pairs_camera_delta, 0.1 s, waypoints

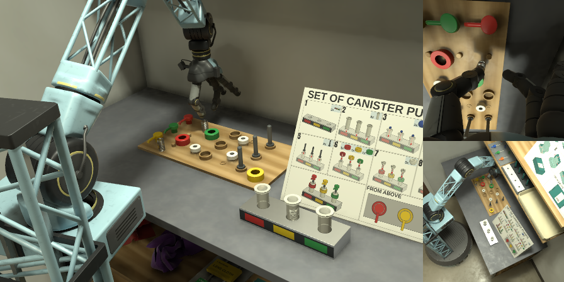R -12 -111 1685, 10 88 47, 65 -42 64, 35, tips 0 -30 176, 30 119 162, 0 28 178, -30 125 157. Camera 1637, -10 -87 -48

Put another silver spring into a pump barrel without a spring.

position x=+0 y=+0 z=+0 rotation rx=+0.3 ry=-0.5 rz=-0.3 grip=+1 thumb thumb_x=+0 thumb_y=-1 thumb_z=+0 index index_x=+0 index_y=+6 index_z=-6 middle middle_x=+0 middle_y=-1 middle_z=+0 ring ring_x=+0 ring_y=-1 ring_z=+0
